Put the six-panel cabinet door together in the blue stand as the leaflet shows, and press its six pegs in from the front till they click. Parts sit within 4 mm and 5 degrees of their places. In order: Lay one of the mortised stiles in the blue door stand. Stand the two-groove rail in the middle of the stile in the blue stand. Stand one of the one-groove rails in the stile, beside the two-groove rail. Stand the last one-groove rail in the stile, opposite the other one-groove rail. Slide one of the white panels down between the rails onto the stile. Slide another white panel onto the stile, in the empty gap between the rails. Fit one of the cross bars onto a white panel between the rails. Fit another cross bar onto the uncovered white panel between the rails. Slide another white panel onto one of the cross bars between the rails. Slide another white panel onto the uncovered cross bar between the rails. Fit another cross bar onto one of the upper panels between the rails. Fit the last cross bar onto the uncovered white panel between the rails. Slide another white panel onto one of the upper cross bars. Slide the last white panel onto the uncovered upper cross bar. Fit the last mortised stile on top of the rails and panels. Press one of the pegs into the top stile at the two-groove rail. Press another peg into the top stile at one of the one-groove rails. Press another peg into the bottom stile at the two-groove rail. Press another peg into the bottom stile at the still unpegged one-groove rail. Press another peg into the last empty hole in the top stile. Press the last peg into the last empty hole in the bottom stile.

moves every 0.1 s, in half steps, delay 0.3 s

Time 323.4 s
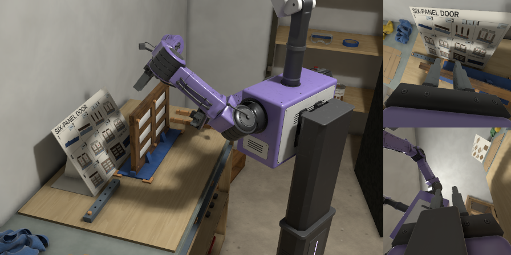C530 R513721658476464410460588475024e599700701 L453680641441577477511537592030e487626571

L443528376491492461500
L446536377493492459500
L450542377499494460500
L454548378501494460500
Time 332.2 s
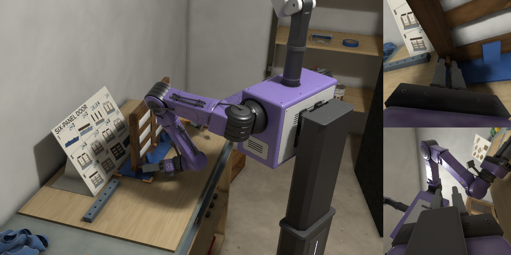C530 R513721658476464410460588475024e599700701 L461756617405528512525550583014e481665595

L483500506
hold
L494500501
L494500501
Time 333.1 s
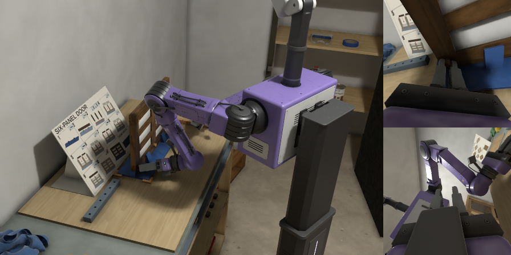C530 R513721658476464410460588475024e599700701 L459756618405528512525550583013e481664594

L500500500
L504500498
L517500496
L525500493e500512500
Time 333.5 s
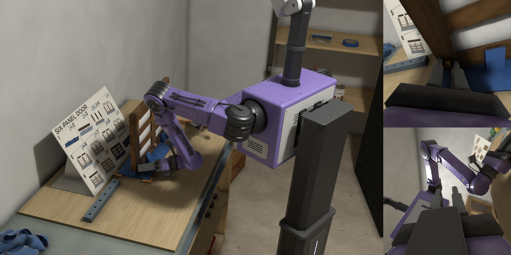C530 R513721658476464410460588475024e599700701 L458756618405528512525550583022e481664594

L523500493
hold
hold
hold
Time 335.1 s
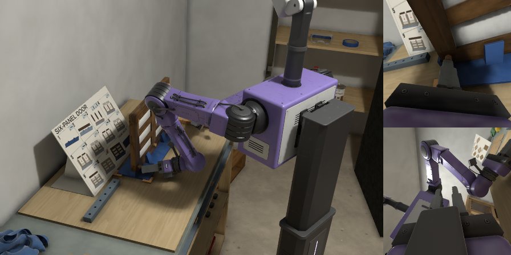C530 R514721657476464410460588475024e599700701 L460757617405528512525550583000e481665594

hold
hold
hold
L502500498
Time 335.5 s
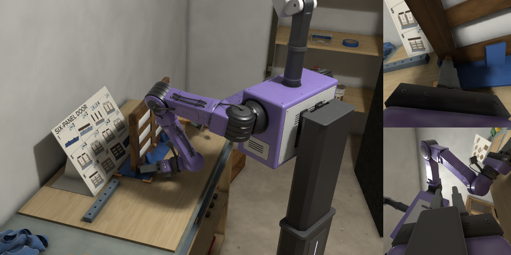C530 R514721657476464410460588475024e599700701 L459757617405528512526550583000e481665594

L523500493e500512500
L548494486
L565480482500500500540
L570444488500500502500e507474511
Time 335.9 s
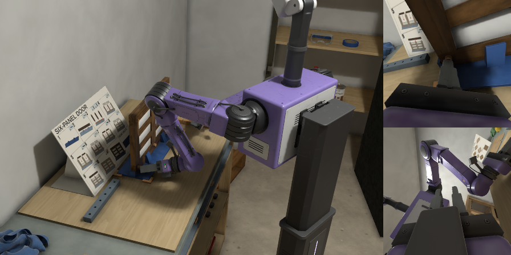C530 R513721658476464410460588475024e599700701 L459757617405528512525550583000e481665594

L564414500e509450507
L555392513e522410517
L545382524e538390521
L540378535e541386511
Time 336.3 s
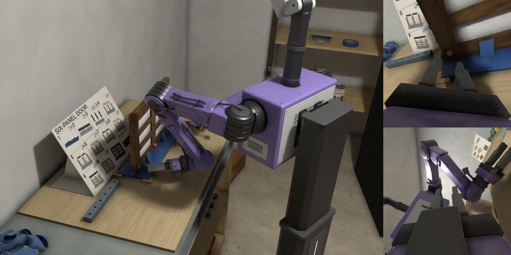C530 R513721658476464410460588475024e599700701 L470751615405528512525550583040e481665596

L539378541e535396490
L539382547e531408480
L538384551e529418473
L535388557e531428476
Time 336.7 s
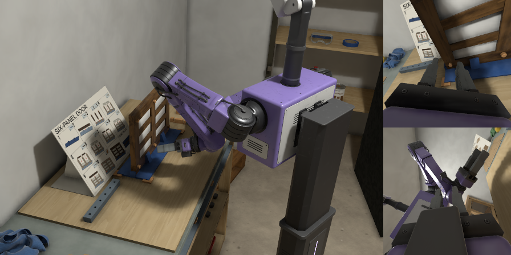C530 R513721658476464410460588475024e599700701 L479730619405528513526550583040e486647598

L535396559e531438480
L532416552e528454487
L525440541
L513466524
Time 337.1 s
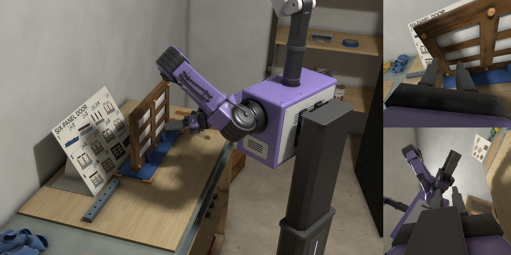C530 R513721658476464410460588475024e599700701 L486710629405528512525550583040e491632593

hold
hold
hold
hold
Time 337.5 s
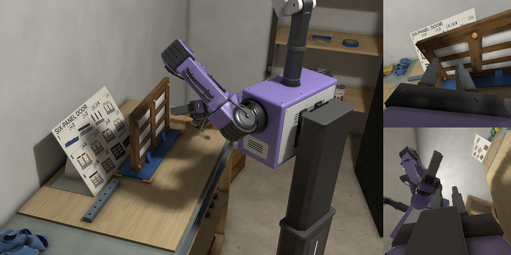C530 R513721658476464410460588475024e599700701 L490699636405528512525550583040e496626591

hold
hold
hold
hold
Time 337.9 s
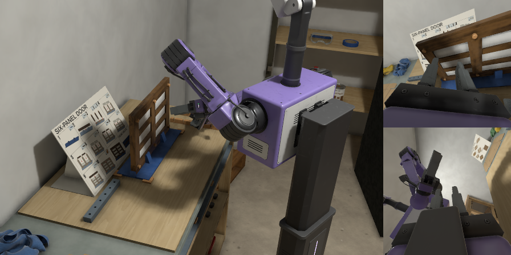C530 R513721658476464410460588475024e599700701 L490699636405528512525550583040e496625591

hold
hold
hold
hold
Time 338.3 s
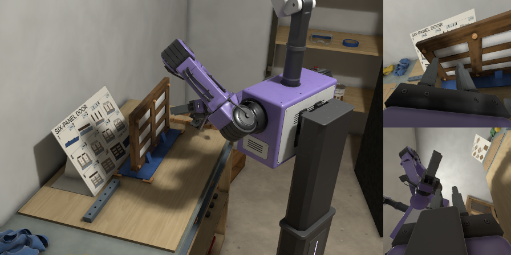C530 R513721658476464410460588475024e599700701 L490699636405528512525550583040e496625591

done
